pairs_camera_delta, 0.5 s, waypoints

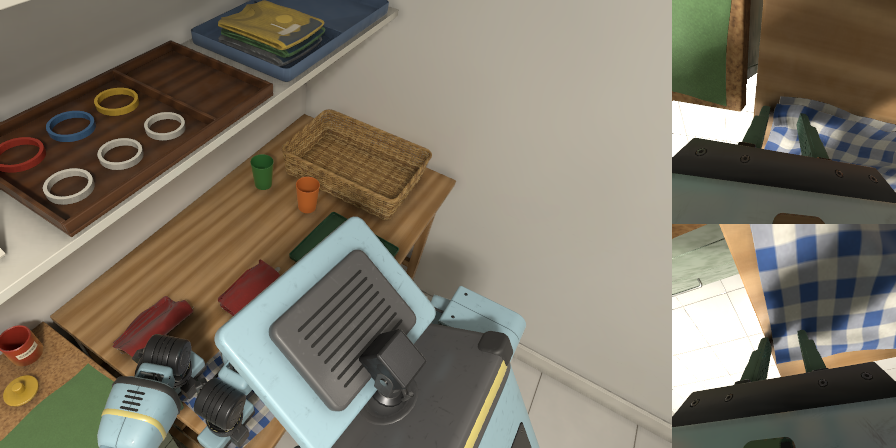R -223 466 981, -6 67 74, 57 -58 58, 38. L -340 391 1037, -6 66 74, 56 -59 58, 39. Base. Camera 1867, 7 -67 -74

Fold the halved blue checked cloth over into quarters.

R: position x=+2 y=-1 z=+5 rotation rx=-0.1 ry=+0.1 rz=-0.1 grip=-12 | L: position x=+3 y=+1 z=+5 rotation rx=-0.6 ry=-0.2 rz=+0.3 grip=-13 | base forward=+0 left=+0 turn_left=+0.0
